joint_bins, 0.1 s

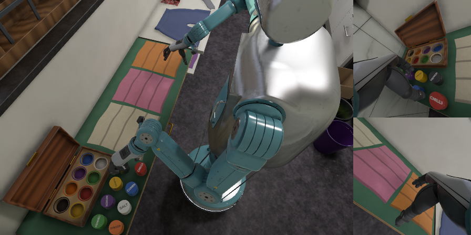R joints 42 76 -70 126 25 -54 70, 401 -320 903, 0 0 -100, 100 0 0, 96, tips 15 -12 123, 21 106 124, 4 106 125. L joints 8 12 -8 126 -18 -104 48, 412 300 922, 0 0 -100, -71 -71 0, 66, tips 15 -6 125, 21 -87 126, 4 -88 125. Torso joints 371. Base. Camera 181 514 1696, 12 -52 -85, -96 -29 4

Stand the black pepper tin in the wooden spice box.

128 128 128 128 128 128 128 255 128 128 128 128 128 128 128 128 128 128 128 128 128 128 128 128 176 128 128 128 128 128 128 128 128 128 128 133 130 128
